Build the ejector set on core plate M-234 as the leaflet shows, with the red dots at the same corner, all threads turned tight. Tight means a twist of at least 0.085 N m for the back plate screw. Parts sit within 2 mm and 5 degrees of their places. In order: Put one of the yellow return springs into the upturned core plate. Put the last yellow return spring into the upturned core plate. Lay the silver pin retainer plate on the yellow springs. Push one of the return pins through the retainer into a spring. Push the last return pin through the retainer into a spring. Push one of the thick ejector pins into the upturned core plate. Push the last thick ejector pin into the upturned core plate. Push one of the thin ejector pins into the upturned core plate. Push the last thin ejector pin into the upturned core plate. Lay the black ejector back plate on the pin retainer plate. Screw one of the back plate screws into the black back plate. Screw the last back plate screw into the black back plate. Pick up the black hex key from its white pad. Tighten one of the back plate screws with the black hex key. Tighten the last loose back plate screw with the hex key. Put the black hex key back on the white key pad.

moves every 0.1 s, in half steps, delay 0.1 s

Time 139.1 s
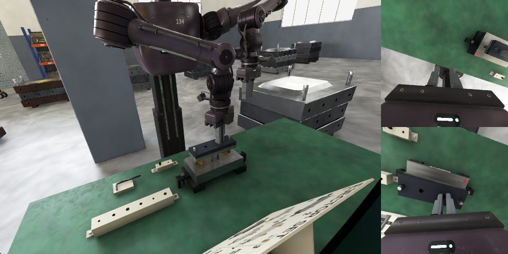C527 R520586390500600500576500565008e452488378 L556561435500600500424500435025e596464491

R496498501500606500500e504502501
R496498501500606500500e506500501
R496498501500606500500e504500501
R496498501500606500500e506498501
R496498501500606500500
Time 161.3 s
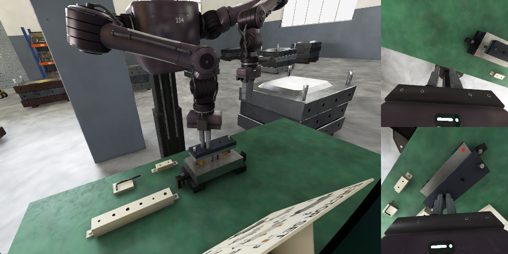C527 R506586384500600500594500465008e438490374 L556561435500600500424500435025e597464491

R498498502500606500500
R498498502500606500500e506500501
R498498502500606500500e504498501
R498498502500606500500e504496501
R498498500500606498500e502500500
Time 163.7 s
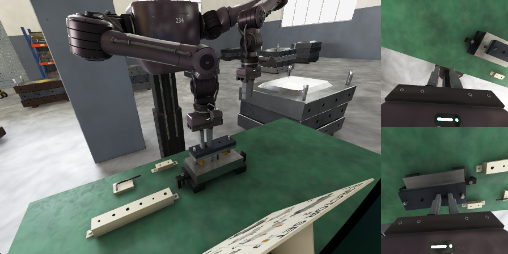C527 R506586384500600500407500463017e437494374 L556561435500600500424500435025e597464491

R496498501500394500500
R498498500500394500500
R498498500500394500500e514472499
R498498502500392500500
R498498502500392500500
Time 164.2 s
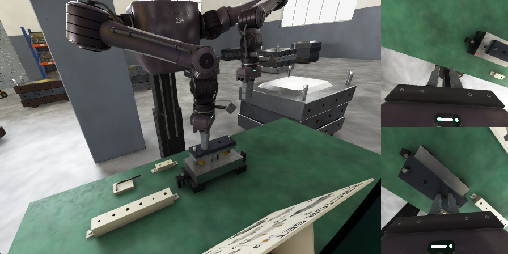C527 R506586384500600500476500403017e439487374 L556561435500600500424500435025e597464491

R496500503500394500500e513472504
R496498501500394498500
R498498500500392498500
R498500500500392500500e520472508
R498498502500394500500
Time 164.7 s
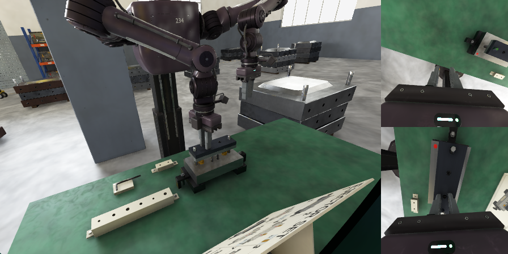C527 R506586384500600500570500429017e442480375 L556561435500600500424500435025e597464491

R498498502500394500500e518466511
R496500501500392500500
R496498501500394500500
R496498503500394500500
R498500502500392498500e509488506
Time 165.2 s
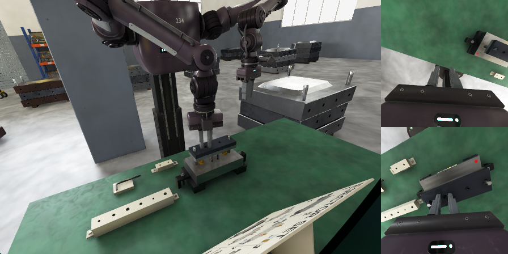C527 R506586384499600500597501523017e447471378 L556561435500600500424500435025e597464491

R498498502502392498500e498502498
R496498499500394500500e502502500
R496500499500394500500e504502501
R498500500500394500500e500506498
R498498502500394500500e502504500
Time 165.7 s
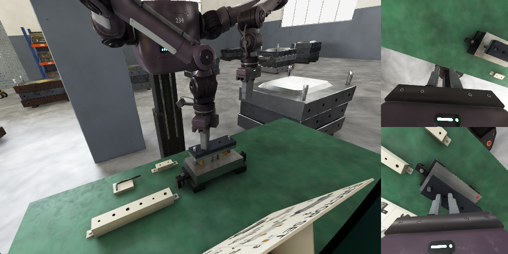C527 R506586384500600500531500595017e448469379 L556561435500600500424500435025e597464491

R498498502500392500500e504502501
R496498501500392500500e500500500
R496498501500394500500e502496502
R498500500500394500500e504500501
R498500502500392500500
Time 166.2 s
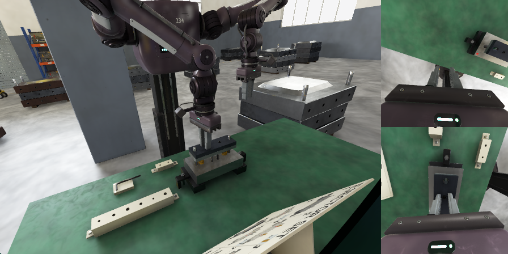C527 R506586384500600500435500576017e448469379 L556561435500600500424500435025e597464491

R498500500502400500500
R498498500502438500500
R496498503500478500500
hold
R498500500500502498483
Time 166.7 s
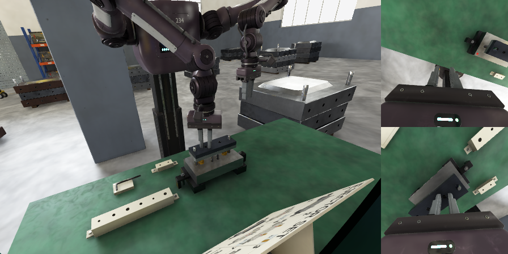C527 R506586384500600500402500517017e450465381 L557561435500600500424500435025e597464491

hold
R496498501500500500500
hold
hold
hold
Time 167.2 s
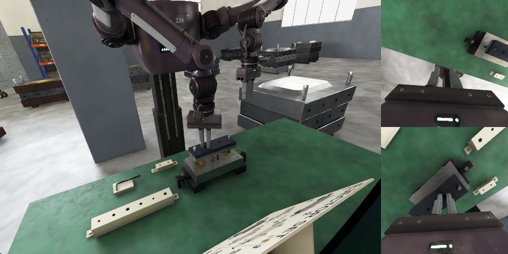C527 R506586384500600500402500518009e450465381 L556561435500600500424500435025e597464491

hold
hold
R496500501500544500500
R498500500500588500500
R496500501500602500500
R496500501500604500500
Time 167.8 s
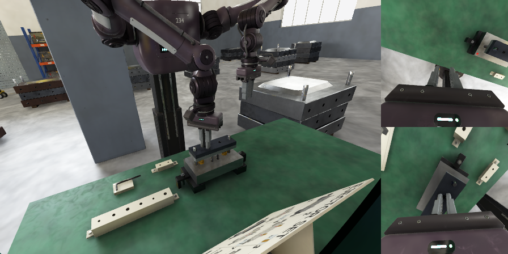C527 R506586384500600500418500557009e448468379 L556561435500600500424500435025e597464491

R498500500500604500500
R498500500500604500500
R496500501500604500500
R496500501500604500500
R496500501500604500500
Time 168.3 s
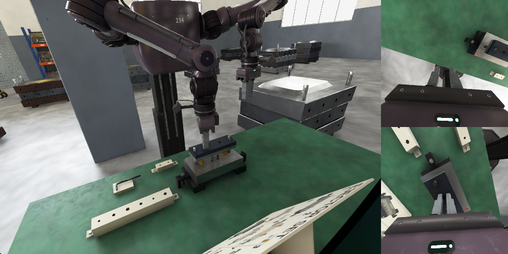C527 R506586384500600500503500600009e443478376 L556561435500600500424500435025e597464491

R496498501500604500500
R496498501500602500500e493522497
R496498501500602500500
R496498501500604500500
R496498501500604500500
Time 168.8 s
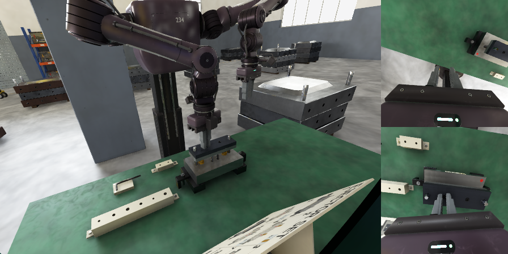C527 R506586384500600500585500553009e440485374 L557561435500600500424500435025e597464491

R496498501500604500500
R496498501500604500500e500510500
R496498501500604500500e508500500
R496498501500604500500e506506501
R496498501500604500500e506500501
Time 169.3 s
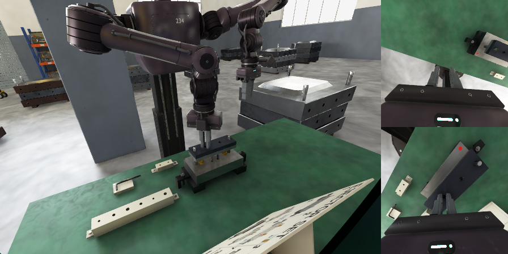C527 R506586384500600500590500457009e438490374 L556561435500600500424500435025e597464491

R496498501500604500500e506498501
R496498501500604500500e508496500
R496498501500604500500
R496498501500602500500e506502501
R496498501500602500500e506498501
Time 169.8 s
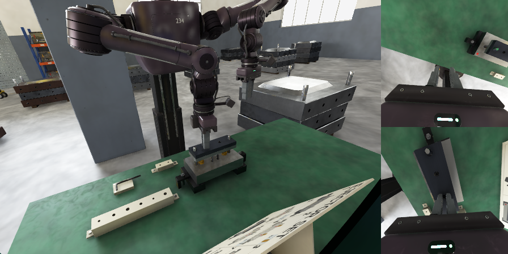C527 R506586384500600500513500401009e438491374 L557561435500600500424500435025e597464491

R496498501500604500500e506500501
R496498501500604500500e500502500
R496498501500604500500
R498498500500596500510e496516501
R498500500500560500509
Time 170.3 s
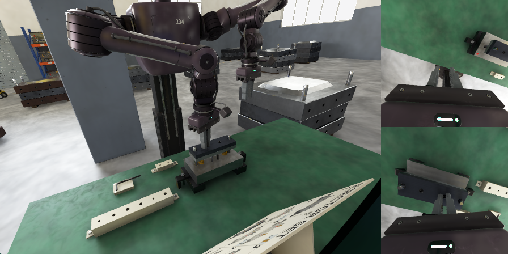C527 R506586384500600500425500434008e438492374 L557561435500600500424500435025e597465491

hold
hold
hold
hold
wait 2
R501482504
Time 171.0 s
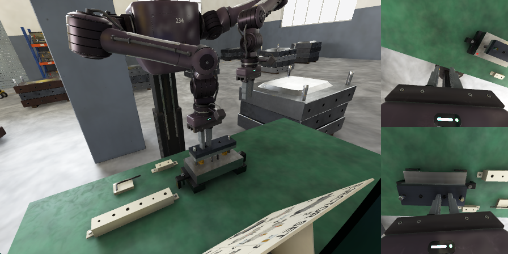C527 R506586384500600500415500448017e437493374 L556561435500600500424500435025e597464491

R502464508500500498505e506474499
R492462510500494498500e497454496
R476470511500486500500e487454496
R457482509500478500500e473472497
R442494505500470500500e452486493
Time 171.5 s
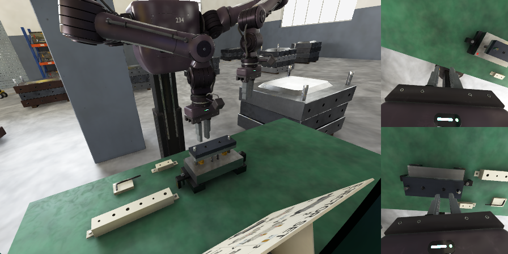C527 R504578386500600500419500441022e436485374 L557561435500600500424500435025e597464491

R423510501500458500500e440494496
R406522498500446500500e426498498
R400528497500438500500e419500502
R400534499500434500500e416510506
R400538499500432500500
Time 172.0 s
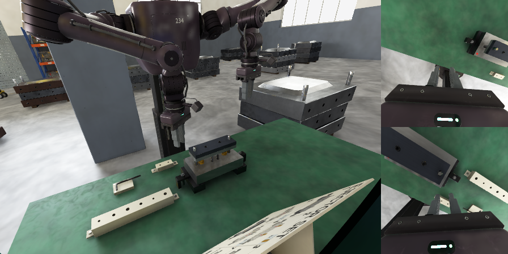C527 R480583385500600500455500411022e417482373 L556561435500600500424500435025e597464491

R397540496500430502500
R401540495500432500500
R404544497500434500500
R404546497500438500500e412530540 Le499496496
R407546496500444500500e414538548
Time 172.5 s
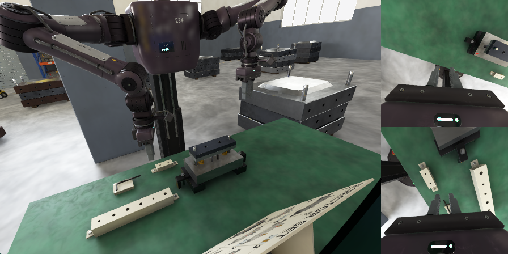C527 R453595384500600500518500402022e393486379 L556561435500600500424500435025e597464491

R424542497500460500500e437534543
R449536498500476500500e462518526
R469526498
R484514499
R494506501498500500500
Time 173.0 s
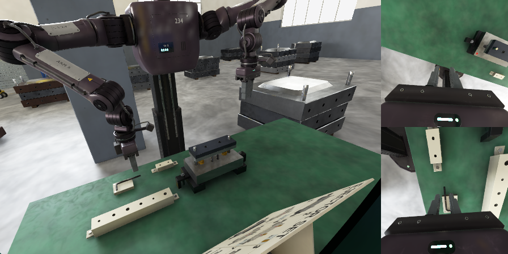C527 R438605383500600501543501410022e377492389 L556561435500600500424500435025e596464491

hold
hold
R498498502
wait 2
R502498502
hold
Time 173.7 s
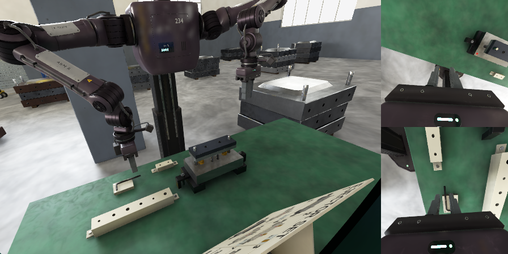C527 R437606383500600500543500410022e377493389 L556561435500600500424500435025e596464491

hold
R500500502
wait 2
R498516502
R500536500
R500542500
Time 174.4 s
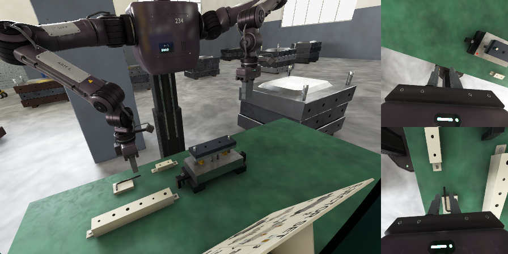C527 R438607383500600500543500410022e378493388 L556561435500600500424500435025e596464491

R500538500
R498528502e508520498
R500518502e502518502
R498508502
hold
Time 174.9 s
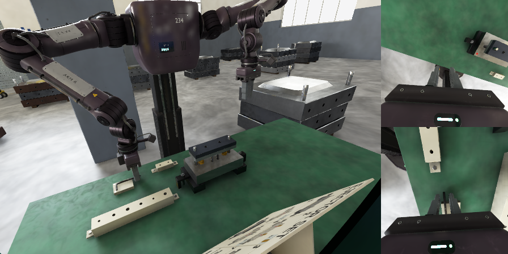C527 R438617383500600500543500410022e381498387 L556561435500600500424500435025e596463491

hold
R500500502500500500478
R500500502
hold
hold
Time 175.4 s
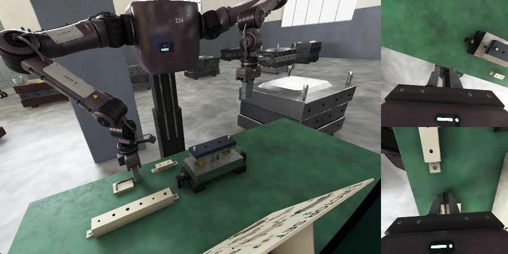C527 R438617383500600500543500410011e381499387 L556561435500600500424500435025e596464491

hold
hold
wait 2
R506472501502502500500 L479494488
R519446502504508501500 L455490470496500503500
R535436503518526507500 L432492454492500510500
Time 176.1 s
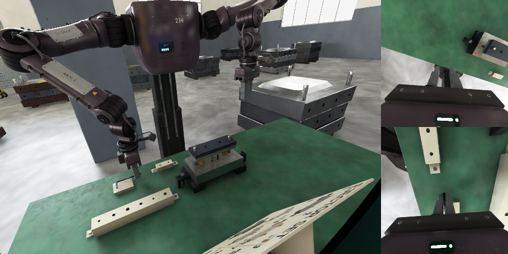C527 R439613383500600501541501409004e380498387 L553560433500600499424499436025e596463488

R550434506531542510500 L418496447489500514500
R560436506539550511500 L413500444485500517500
R561442510540552508500 L412502444483500520500e488506449
R563444510539554502500 L406502449482500522500e486510452
R563446510538554497500 L403502452480500522500e489514455
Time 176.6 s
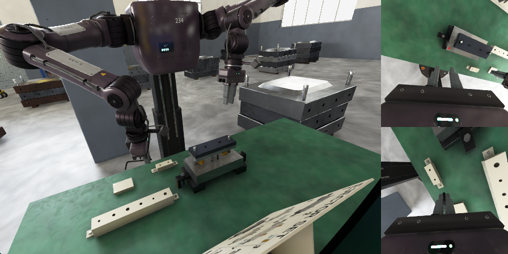C527 R454596384500595532500532405004e390496381 L530560418485598488425480437025e592462473

R563448508539552492500 L399502455480498522500
R564448506539552490500 L400502457480498522500
R568446503536552485500 L400502460480500522500
R570444503535552481500e480510512 L400504467482500520500e477530445
R576442501532552477500 L400504471483500518500e470528441
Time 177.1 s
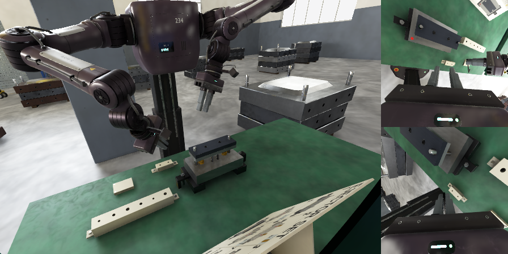C527 R472582385531577556463564433004e391498381 L503561406466589471432455442025e588468459

R577442499528550476500 L403502472485500517500e466530443
R565450497521538482500 L423502481488500513500
R551458498512524487500 L445502488
R537472501507512493500 L466500494496500503500
R523484502 L483500497
